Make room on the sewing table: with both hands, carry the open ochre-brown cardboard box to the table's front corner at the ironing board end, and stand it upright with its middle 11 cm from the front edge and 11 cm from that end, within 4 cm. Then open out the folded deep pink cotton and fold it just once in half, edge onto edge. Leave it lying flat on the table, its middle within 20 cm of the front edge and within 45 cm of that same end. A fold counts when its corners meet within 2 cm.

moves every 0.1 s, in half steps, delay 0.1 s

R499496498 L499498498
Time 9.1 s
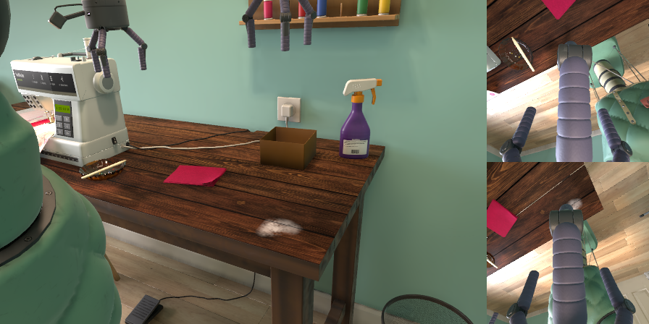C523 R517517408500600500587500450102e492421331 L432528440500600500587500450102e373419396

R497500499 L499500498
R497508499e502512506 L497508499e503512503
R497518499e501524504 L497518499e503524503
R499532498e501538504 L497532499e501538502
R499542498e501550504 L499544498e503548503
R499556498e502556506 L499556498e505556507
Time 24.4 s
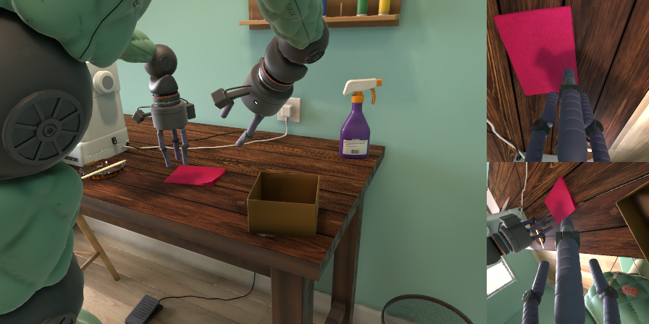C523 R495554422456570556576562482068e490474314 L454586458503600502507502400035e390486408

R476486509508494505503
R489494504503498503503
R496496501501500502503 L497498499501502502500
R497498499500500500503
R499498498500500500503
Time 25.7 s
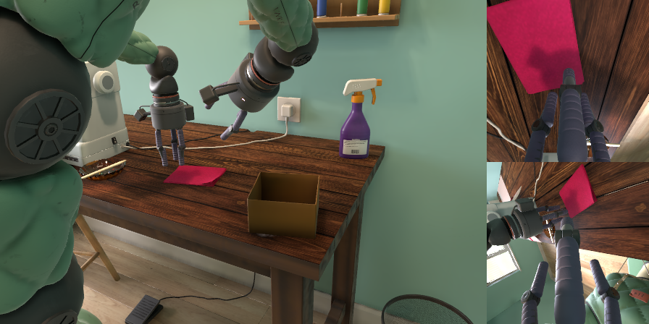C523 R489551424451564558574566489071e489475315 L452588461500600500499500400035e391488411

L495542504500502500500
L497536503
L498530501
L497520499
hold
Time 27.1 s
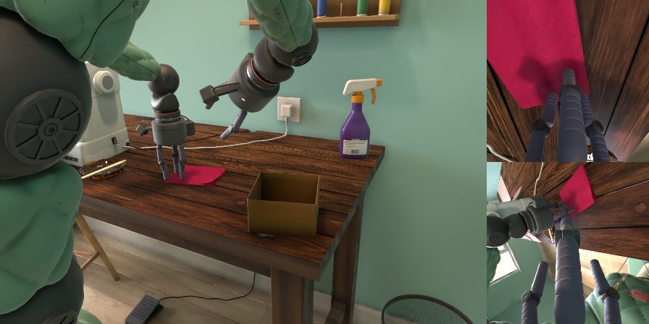C523 R489551424451564558574566489071e489475315 L451598462500600500498500400035e393492414

L497500499
L497502499
hold
L499502498
L499502498
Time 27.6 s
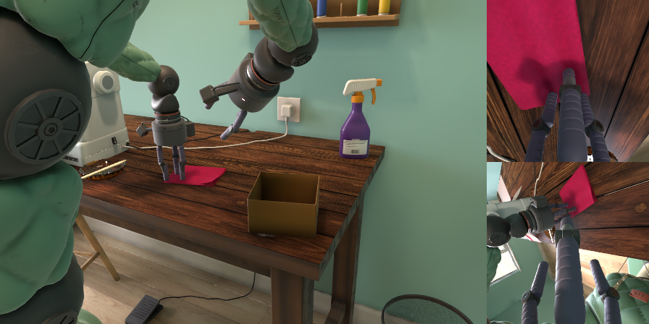C523 R489551424451564558574566489071e489475315 L451598462500600500499500400035e393492414

hold
hold
hold
L499500498
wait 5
L497498499
hold
hold
L499500498
hold
hold
hold
L499500498500500500490
L497500499500500500490
L497500499500500500490
hold
hold
L499500498500500500490
L499500498500500500490
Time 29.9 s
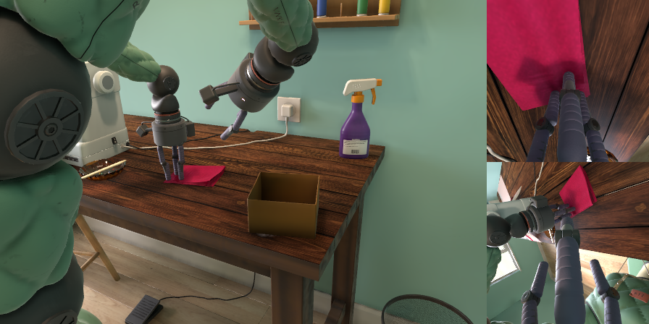C523 R489551424451564558574566489071e489475315 L451598462500600500499500400026e393492414

L499500498500500500490
L499498498500500500492
L497498499500500500495
hold
hold
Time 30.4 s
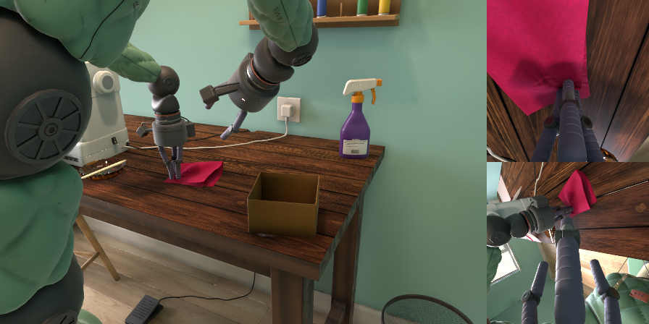C523 R489551424451564558574566489071e489475315 L451598462500600500499500400005e393492414

hold
L499498498500500500490
hold
hold
L499494498
L499488498
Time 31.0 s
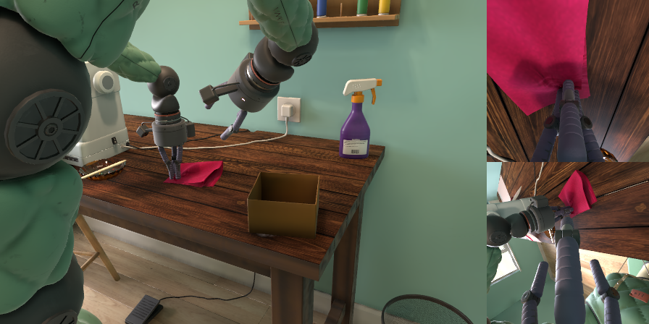C523 R489551424451564558574566489071e489475315 L451599462500600500499500400005e393492414

L497478499
L497464499
L497454499
L499446498
L500452500
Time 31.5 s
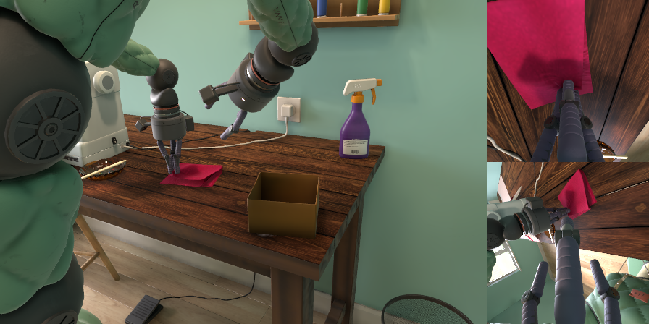C523 R489551424451564558574566489071e489475315 L451593462500600500499500400005e392490413

L500466500
hold
hold
L497496499
hold
hold
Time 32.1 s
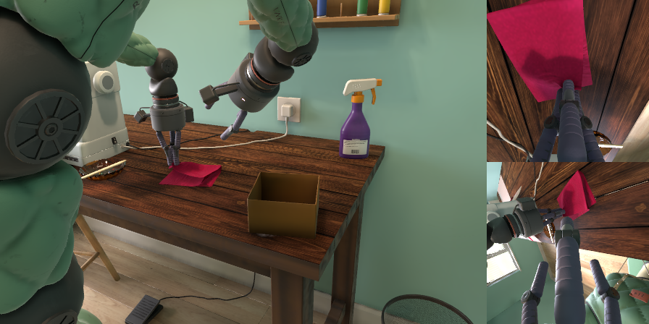C523 R489551424451564558574566489071e489475315 L451589462500600500498500400005e391488411

L500472500502488499500
L501446502501476497500
L501418504503464497500
L501404504501458497500
L503402503501454497500
L503404503501452497500
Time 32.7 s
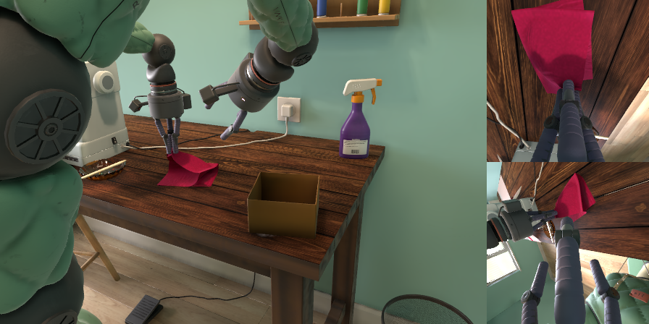C523 R489551424451564558574566489071e489475315 L451577463501600501518501402004e388484407

L501410504501450497500
L501416504501450497500
L503422503501450497500
L504426505501450497500
L502430506501452496500
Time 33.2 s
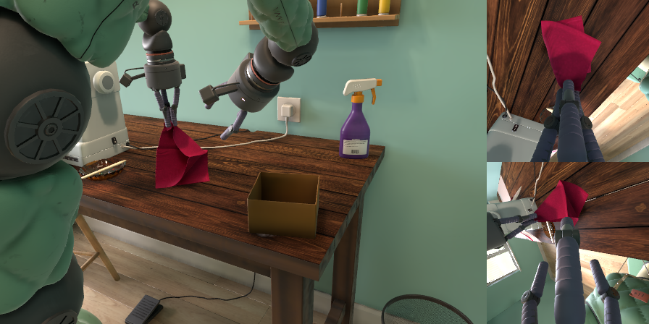C523 R489551424451564558574566489071e489475315 L452561463502600503547502412004e387481404

L501432504501452496500
L501434504501452496500
L501436504501450497500
L502440506501450497500
L501442504501450497500
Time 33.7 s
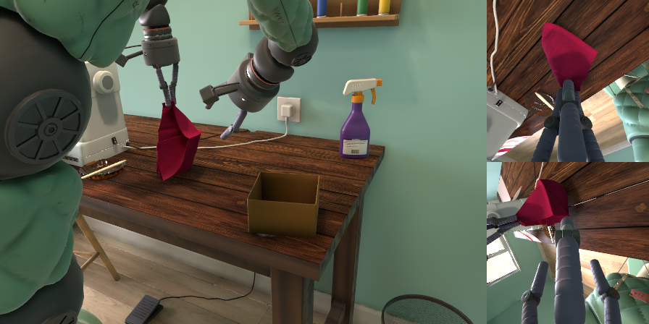C523 R489551424451564558574566489071e489475315 L453547465503600504576500435004e387479402

L501442504501452496500
L503442503501452496500
L503442503501452496500
L504442505501450496500
L501444504501452496500
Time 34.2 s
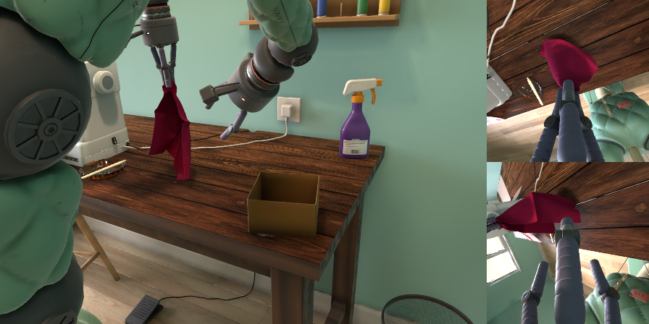C523 R489551424451564558574566489071e489475315 L454537466504600506592499460004e388478401

L501446504501454496500
L501456502501464497500
L501466502499472498500
hold
hold
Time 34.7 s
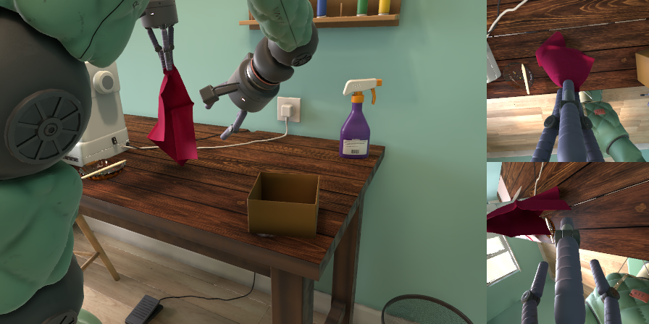C523 R489551424451564558574566489071e489475315 L454528467504600508599497488004e389479401

hold
hold
hold
hold
hold
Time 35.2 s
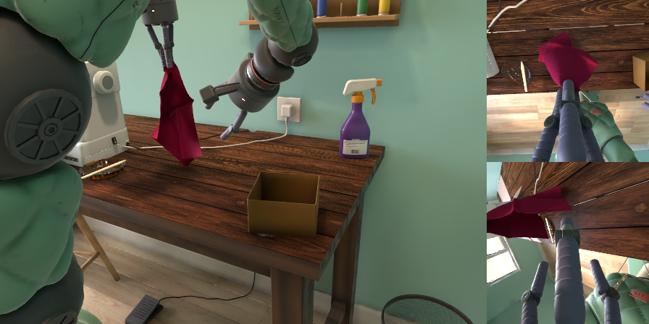C523 R489551424451564558574566489071e489475315 L454527467504600507600496491004e390479401

hold
hold
hold
hold
hold
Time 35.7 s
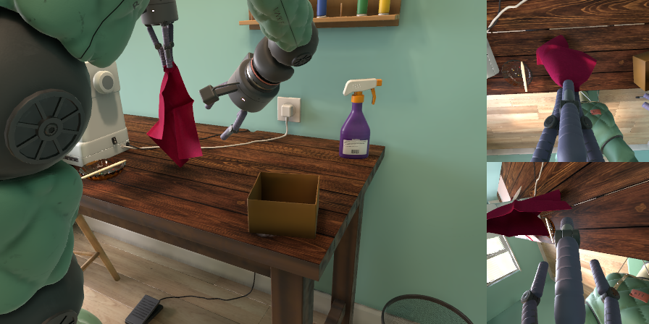C523 R489551424451564558574566489071e489475315 L454527467504600507600496491004e390479401

hold
hold
hold
hold
hold
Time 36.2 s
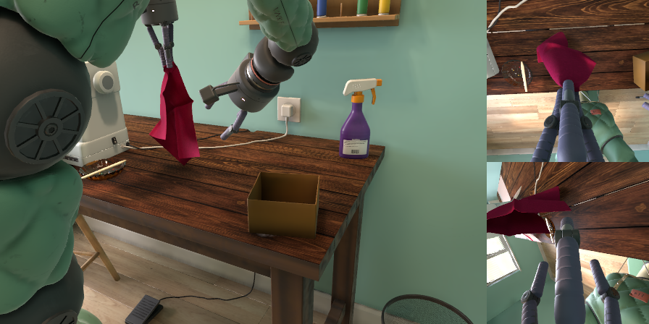C523 R489551424451564558574566489071e489475315 L454527467504600507600496491004e390479401

hold
hold
hold
hold
hold
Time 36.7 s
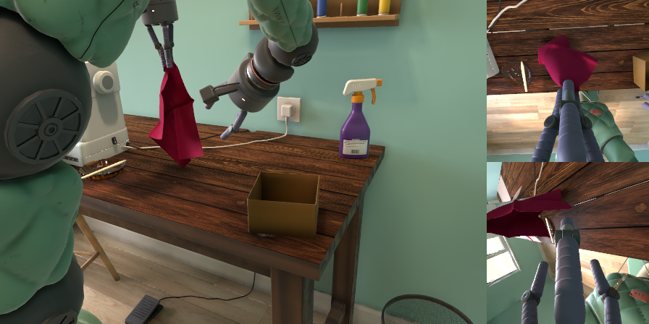C523 R489551424451564558574566489071e489475315 L454527467504600507600496491004e390479401

hold
hold
hold
hold
hold
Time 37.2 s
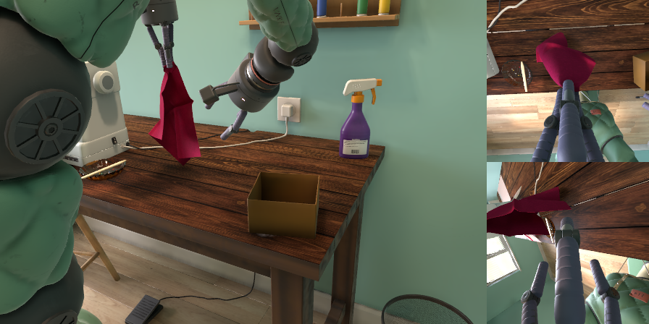C523 R489551424451564558574566489071e489475315 L454527467504600507600496491004e390479401

hold
hold
hold
hold
hold
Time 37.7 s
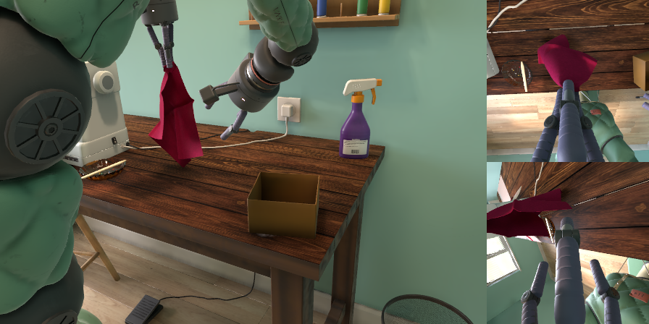C523 R489551424451564558574566489071e489475315 L454527467504600507600496491004e390479401

hold
hold
hold
hold
hold
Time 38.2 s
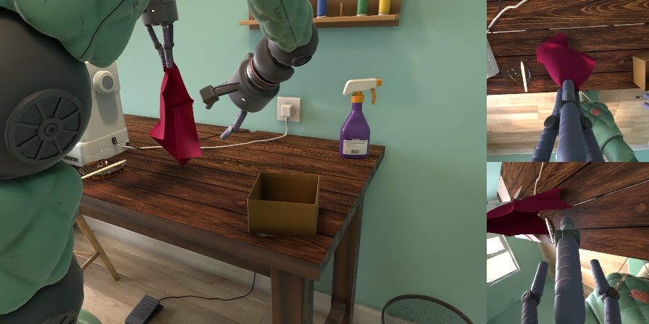C523 R489551424451564558574566489071e489475315 L454527467504600507600496491004e390479401

hold
hold
hold
hold
hold
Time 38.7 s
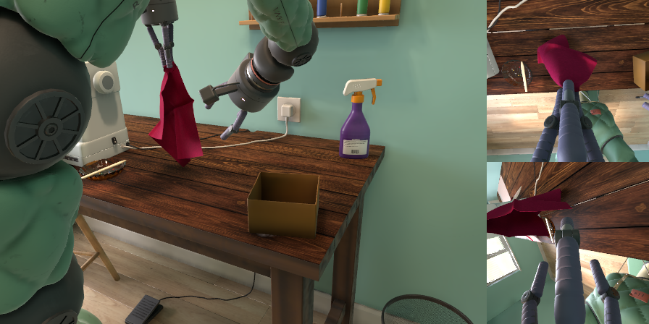C523 R489551424451564558574566489071e489475315 L454527467504600507600496491004e390479401

hold
hold
hold
hold
hold
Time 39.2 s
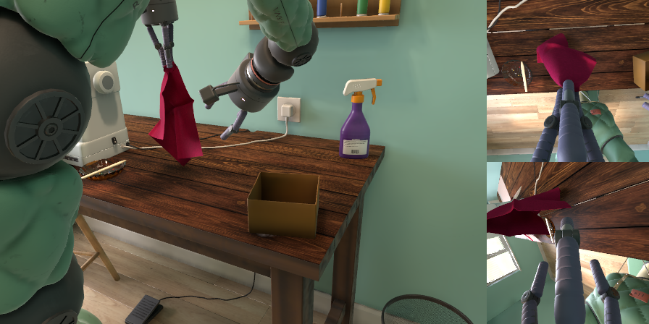C523 R489551424451564558574566489071e489475315 L454527467504600507600496491004e390479401

hold
hold
hold
hold
hold
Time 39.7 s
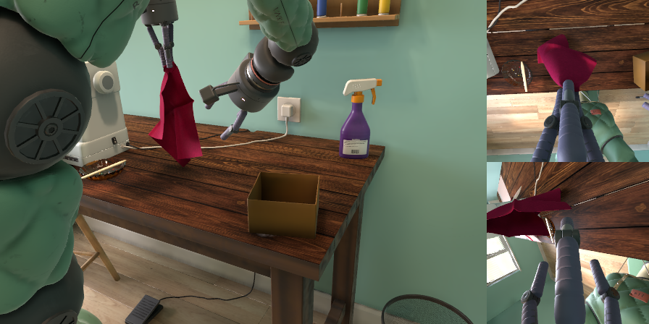C523 R489551424451564558574566489071e489475315 L454527467504600507600496491004e390479401

hold
hold
hold
R487512516503500501500
R476526532503500503500
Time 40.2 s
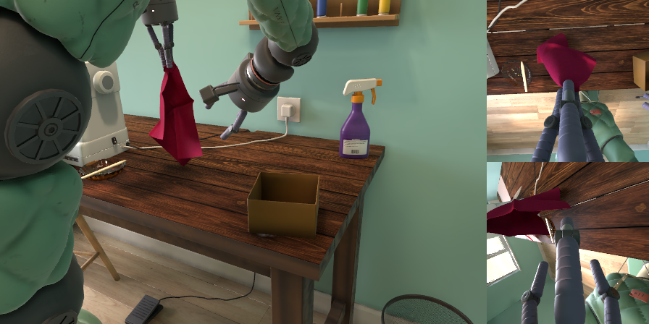C523 R489551424451564558574566489071e489475315 L454527467504600507600496491004e390479401

R461544550506500504500
R454552561
R449558565506502504500
R447558566508502504500
R451556563508502504500
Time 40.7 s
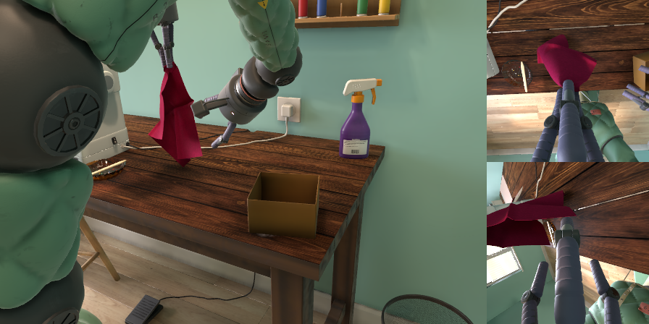C523 R482559434449562560573568491071e491478324 L454527467504600507600496491004e390479401

R454550560506502504497
R459544551
R463538545503500503500
R465534538
R469530537503500501495
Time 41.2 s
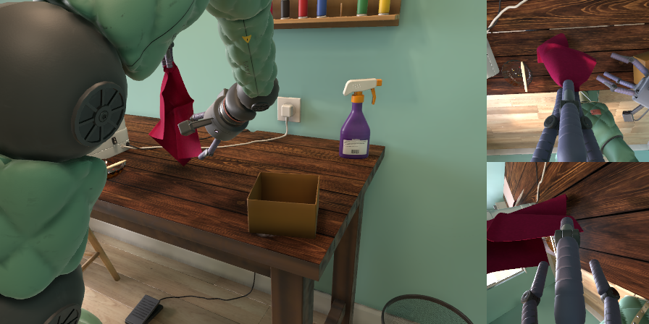C523 R473571446448558562570571493069e491486338 L454527467504600507600496491004e390479401

R470530534
R471528532
R480518522
hold
hold
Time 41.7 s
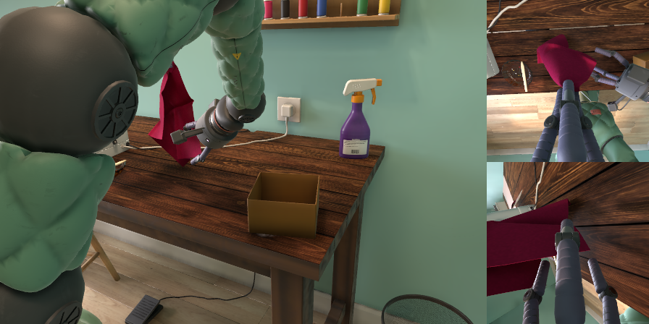C523 R468576452447558563570571494066e490489344 L454527467504600507600496491004e390479401

R497498499502500499460
R497498499502500499460
R497498499500500500460
R499496498500500500460
R499496498500500500460
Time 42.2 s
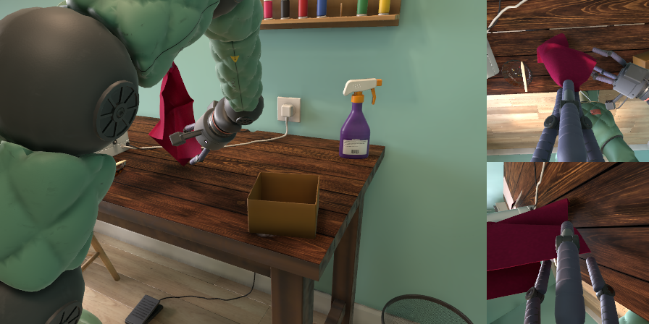C523 R467577453448557563570571494053e490490345 L454527467504600507600496491004e390479401

R499496498500500500465
hold
hold
hold
hold
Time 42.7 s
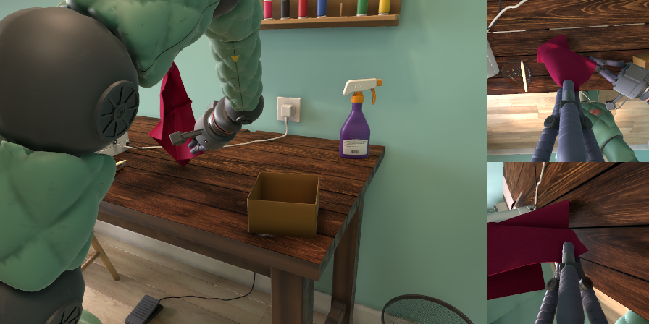C523 R467577453448557563570571494004e490490345 L454527467504600507600496491004e390479401

hold
hold
hold
hold
hold
